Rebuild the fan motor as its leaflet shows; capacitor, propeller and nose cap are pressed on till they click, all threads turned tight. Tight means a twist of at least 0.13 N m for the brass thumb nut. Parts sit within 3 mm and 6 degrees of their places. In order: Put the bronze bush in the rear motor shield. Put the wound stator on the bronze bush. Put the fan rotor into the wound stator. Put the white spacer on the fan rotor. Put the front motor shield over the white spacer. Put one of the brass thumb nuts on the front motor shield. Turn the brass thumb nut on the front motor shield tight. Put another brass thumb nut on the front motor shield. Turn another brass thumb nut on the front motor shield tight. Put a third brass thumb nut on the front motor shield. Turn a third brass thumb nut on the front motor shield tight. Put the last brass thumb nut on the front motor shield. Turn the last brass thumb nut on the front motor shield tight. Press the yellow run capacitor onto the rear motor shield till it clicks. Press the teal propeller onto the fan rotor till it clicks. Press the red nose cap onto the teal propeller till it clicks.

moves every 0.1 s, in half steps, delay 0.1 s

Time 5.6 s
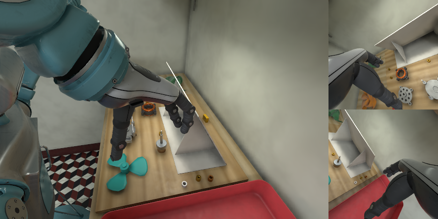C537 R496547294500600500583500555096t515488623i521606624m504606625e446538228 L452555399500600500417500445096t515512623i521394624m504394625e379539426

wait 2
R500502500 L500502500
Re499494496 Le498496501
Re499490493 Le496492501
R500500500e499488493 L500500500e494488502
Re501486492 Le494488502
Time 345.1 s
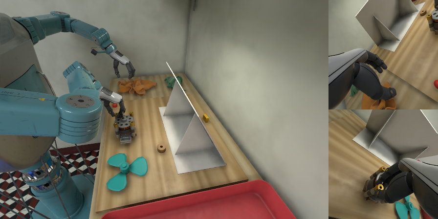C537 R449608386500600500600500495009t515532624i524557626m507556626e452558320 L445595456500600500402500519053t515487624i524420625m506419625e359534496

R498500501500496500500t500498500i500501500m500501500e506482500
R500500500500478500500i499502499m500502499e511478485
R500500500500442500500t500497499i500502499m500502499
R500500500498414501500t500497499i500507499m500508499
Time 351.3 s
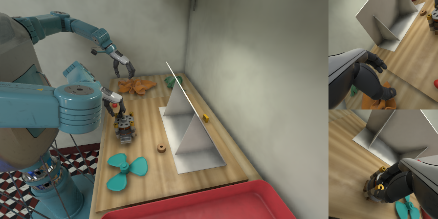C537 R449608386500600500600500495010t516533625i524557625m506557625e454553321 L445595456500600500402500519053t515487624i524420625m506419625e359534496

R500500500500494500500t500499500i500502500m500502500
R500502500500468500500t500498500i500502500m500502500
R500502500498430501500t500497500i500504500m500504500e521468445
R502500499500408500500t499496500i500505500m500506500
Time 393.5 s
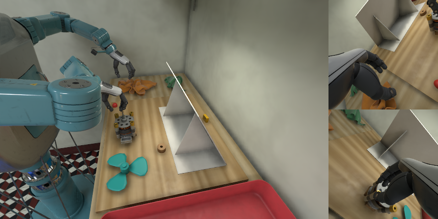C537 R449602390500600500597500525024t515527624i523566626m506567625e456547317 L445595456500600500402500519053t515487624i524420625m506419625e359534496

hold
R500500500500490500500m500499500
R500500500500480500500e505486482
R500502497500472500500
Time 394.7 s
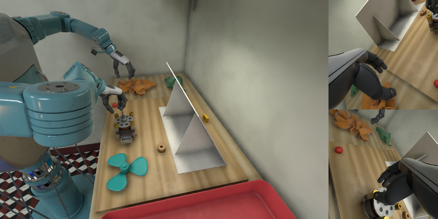C537 R449603388500600500566500575024t515528624i523566626m506566625e458541303 L445595456500600500402500519053t515487624i524420625m506419625e359534496

R499500496500462500500
R500500497500462500500e500480479
R503500497500462500500
R502502496500462500500
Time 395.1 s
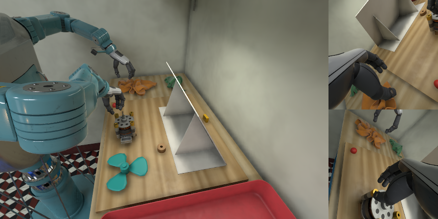C537 R449603388501600500542500591024t515528624i523566626m506566625e458538297 L445595456500600500402500519053t515487624i524420625m506419625e359534496

R500502497501462502500
R500500497500462503500
R500500497498464501500
R500500497500470500500
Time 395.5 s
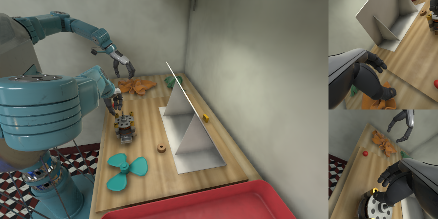C537 R449603387500600500515500599024t515528624i523566626m506566625e458534295 L445595456500600500402500519053t515487624i524420625m506419625e359534496

R500500497500478500500e500482503
R500500497500488500500
hold
hold
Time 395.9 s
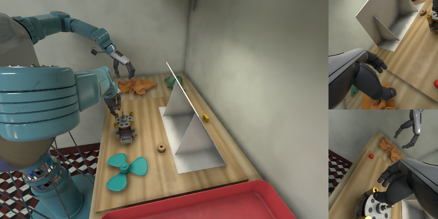C537 R449603387500600500501500600024t515528624i523566626m506566625e458530295 L445595456500600500402500519053t515487624i524420625m506419625e359534496

R500512500t500501500i500499500m500499500
R497524500t500503500i500498500
R496528498t500501500i500499500
R499524498t500503499i500497499m500498499
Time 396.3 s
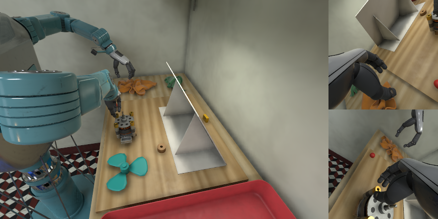C537 R448606387500600500501500600021t516529624i523565626m506565625e458532295 L445595456500600500402500519053t515487624i524420625m506419625e359534496

R499516498t500499500i501500500m501500500
hold
Rm500501501
hold
Rt500501500i500497500m500497500
Rt500504501i499494500m500495500
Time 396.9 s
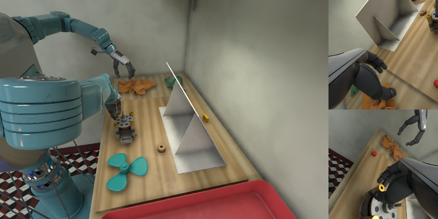C537 R448609386500600500501500600021t515529624i524564626m507565626e458534295 L445595456500600500402500519053t515487624i524420625m506419625e359534496

Rm500494500
Rt500504500i500494500m500495500
Rt500506500i500494500m500499500
Rt500501500i500494500
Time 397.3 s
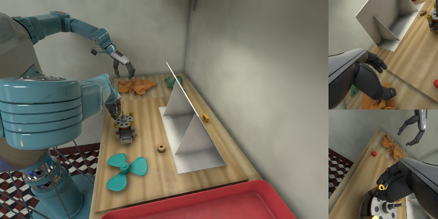C537 R448609386500600500501500600013t516532625i524559626m507560626e458534295 L445595456500600500402500519053t515487624i524420625m506419625e359534496

Rt500502499i500496499m500498499
Rt500509497i499496498m499494498
Rt501515495i498494497m499491496
Rt501516495
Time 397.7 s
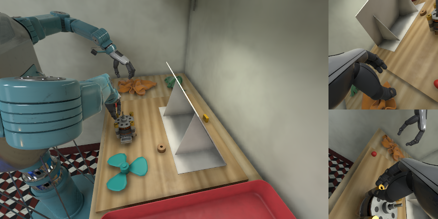C537 R448609386500600500501500600010t515532625i524555626m507560626e458534295 L445595456500600500402500519053t515487624i524420625m506419625e359534496

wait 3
R501498502
R503498500
hold
Rt501516495i499493498m500492497
Rt501518494i498492497m500491496
Rt501520493i498491497m500490496
R501498502500506500500i498491496
R498500501498536501500e495550488
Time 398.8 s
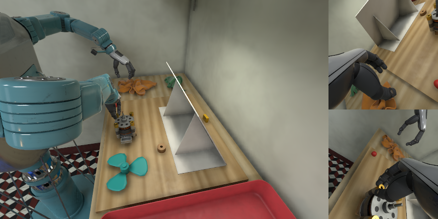C537 R448609386500600500501500600008t516534624i524555626m506559626e458534295 L445595456500600500402500519053t515487624i524420625m506419625e359534496

R498500501499568498500e489588488
R503498500502564499500
R504498502502534499500i498494498m499488495
Rt502516494i498496498m499489495
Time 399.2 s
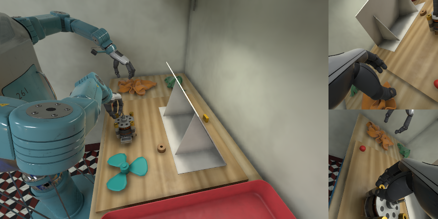C537 R448609386500600500536500593007t515535624i524553625m507560626e457547294 L445595456500600500402500519053t515487624i524420625m506419625e359533496

Rt503518493i498495498m499488494
Rt503519493
R500500500500516500500
R500500500500544500500
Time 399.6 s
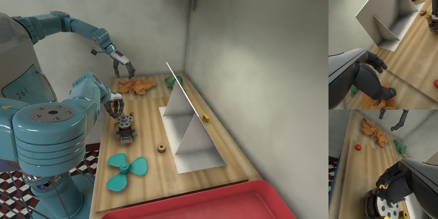C537 R448609387500600500540500591007t515535624i524553625m507560626e457547294 L445595456500600500402500519053t515487624i524420625m506419625e359533496

R500498500500544500500t502516494i499495498m498489495
R502498499500522500500t503513496i499498499m498489496
R502500499500506500500i499498499m498488495
Rt505516495i499497499
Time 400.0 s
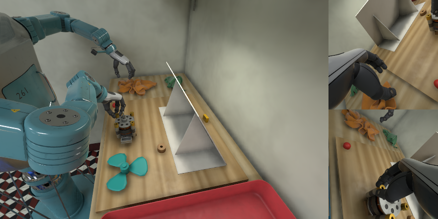C537 R448609387500600500561500579007t513535624i523552624m506561626e456552297 L445595456500600500402500519053t515487624i524420625m506419625e359533496

Rt505518493i499495498m499486493
R503498497500502500500
R502498499500520500500t505519493m500485493
R500500500500538500500
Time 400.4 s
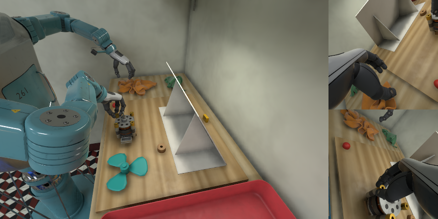C537 R448609387500600501562500578006t514535624i523552624m506561626e456552298 L445595456500600500402500519053t515487624i524420625m506419625e359533496

R500500500500532500500
Rm498486494
hold
hold
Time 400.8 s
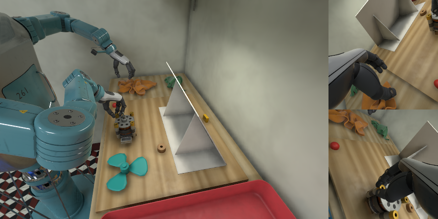C537 R448609387500600501576499565006t513535624i523551624m508561626e455555301 L445595456500600500402500519053t515487624i524420625m506419625e359533496

R500500500497522500500e500502524
R500500500498542501500t507519493i499497499m498484493
R500500500498532501500
Ri499498499m499485493
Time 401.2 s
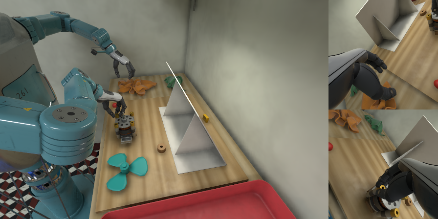C537 R448608387500600500585500553006t513535624i523551624m507561626e455556305 L445595456500600500402500519053t515487624i524420625m506419625e359534496

R500500497500502500500
hold
hold
R500500500498520501500
